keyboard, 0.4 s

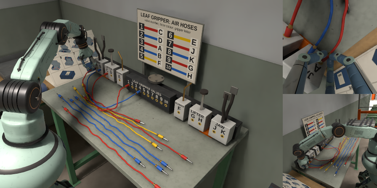R -333 695 1386, 22 98 -2, -79 19 58, 5, tips 0 -16 146, 2 5 146, -8 6 144. Base. Camera 752, 0 54 84, 100 0 0

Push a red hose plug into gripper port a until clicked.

> a3 f1 s2 i4 l4 z8 thumb 0 -24 11 index 35 20 19 middle -27 15 16
